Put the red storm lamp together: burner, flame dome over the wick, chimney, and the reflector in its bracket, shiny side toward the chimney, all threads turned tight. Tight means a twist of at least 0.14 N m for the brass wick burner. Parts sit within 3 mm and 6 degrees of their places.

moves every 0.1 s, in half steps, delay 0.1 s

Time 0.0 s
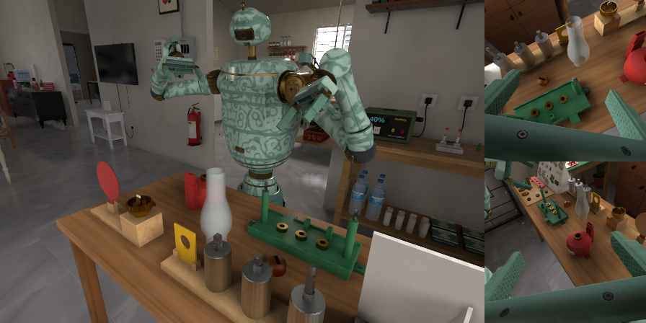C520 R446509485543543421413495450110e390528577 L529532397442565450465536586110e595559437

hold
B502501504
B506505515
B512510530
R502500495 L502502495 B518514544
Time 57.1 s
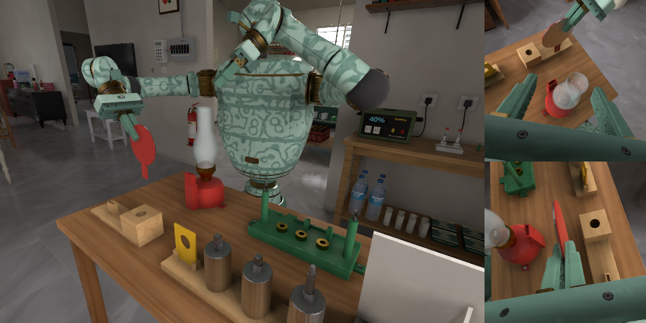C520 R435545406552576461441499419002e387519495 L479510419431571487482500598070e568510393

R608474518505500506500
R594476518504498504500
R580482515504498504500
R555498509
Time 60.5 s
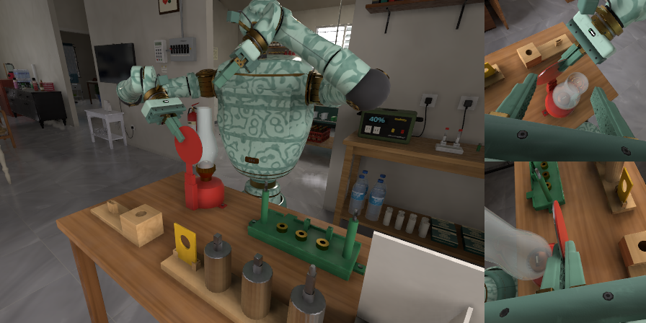C520 R457549412558570458442500419002e388525496 L479510419431571487482500598070e569509393

R498510500
R500512500
R500512500
R500510502
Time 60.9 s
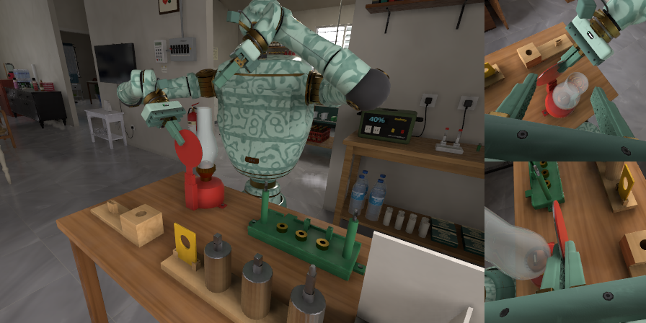C520 R457552412558570459442500419002e388526496 L479510419431571487482500598070e568509393

R498510502
R498510500
R500510500
R500500500500500500500
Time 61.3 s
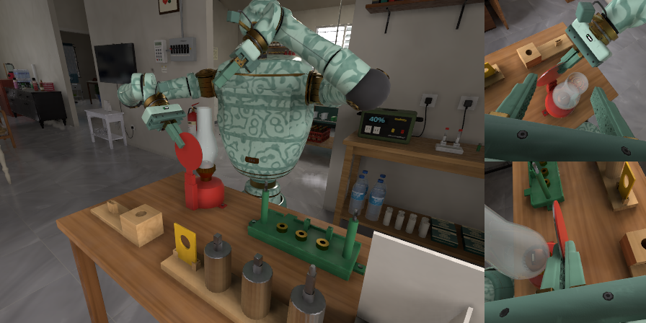C520 R457553413558570458442500419002e388527497 L479510419431571487482500598070e568509393

R500500500500500502500
hold
hold
hold
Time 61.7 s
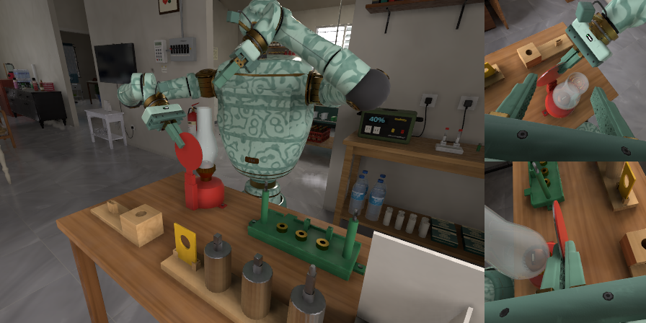C520 R457553412558570458442500419002e388527497 L479510419431571487482500598070e568510393

hold
R500500500500500500520
R500500500502500502500
R500500500
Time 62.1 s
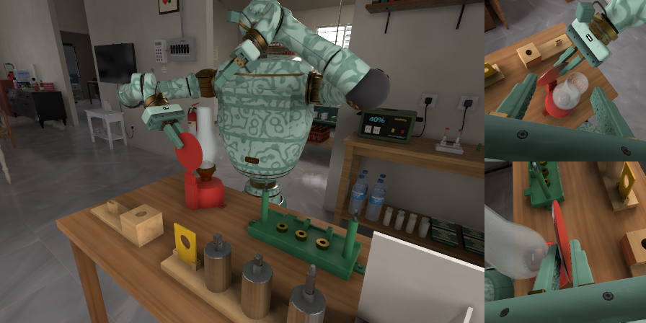C520 R457553412558570459442500419022e388527496 L479510419431571487482500598070e568510393

hold
hold
hold
hold
R489480509
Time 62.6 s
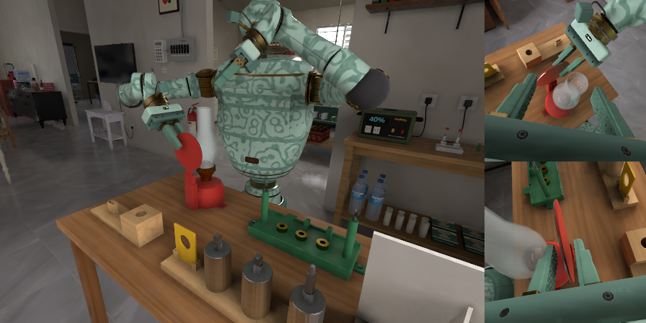C520 R457553412558571459442500419022e388526496 L479510419431571487482500598070e568509393

R478462518498500500504
R468450523
R464444521500500500508
R459436514
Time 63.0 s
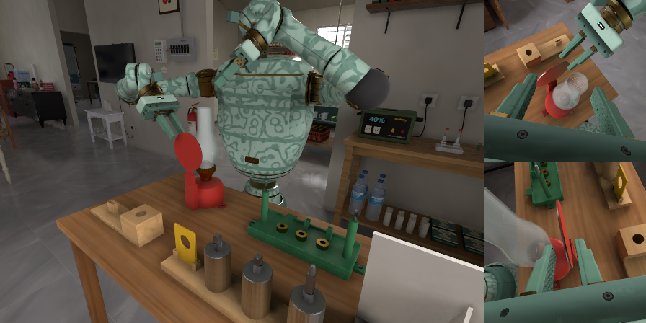C520 R451543416557570458441499419034e386522502 L479510419431571487482500598070e568510393

R456430504500500500511
R451428496
R453430490500500500505
R463442489
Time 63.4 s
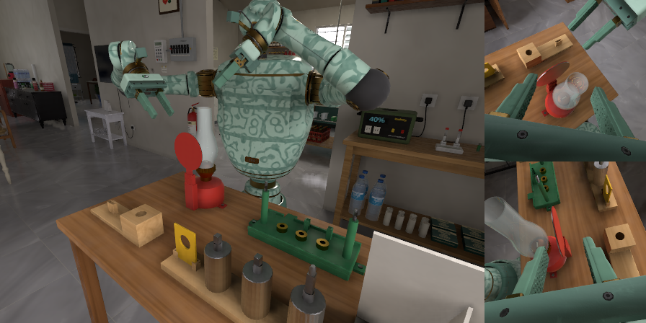C520 R440528416557570458441499419050e385516503 L479510419431571487482500598070e568510393

R475458492
R488478497
R496492500
hold
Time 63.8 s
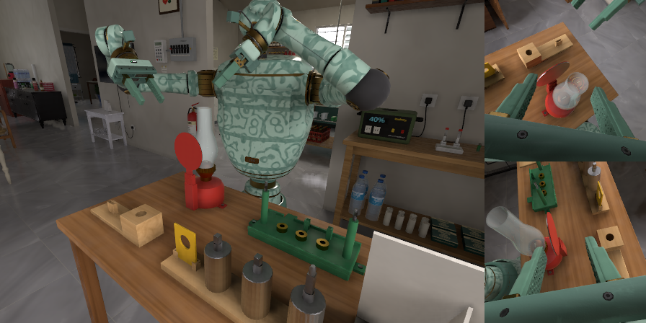C520 R437523415558570458441500419050e385513501 L479510419431571487482500598070e568509393

hold
hold
hold
hold
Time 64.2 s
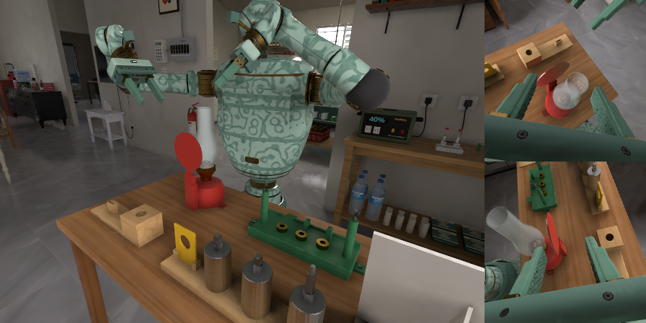C520 R437523415557570458441500419050e385513501 L479510419431571487482500598070e568509393

hold
hold
hold
hold
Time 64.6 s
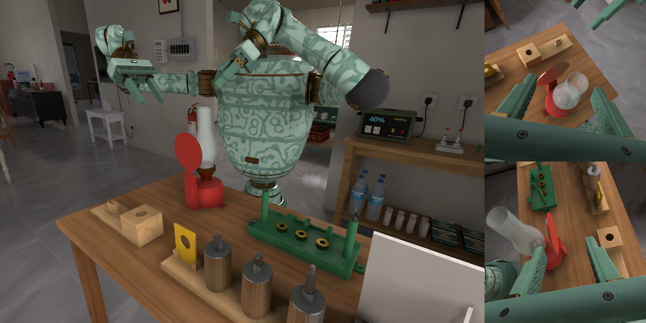C520 R437523415557570458441500419050e385513501 L479510419431571487482500598070e568509393

done
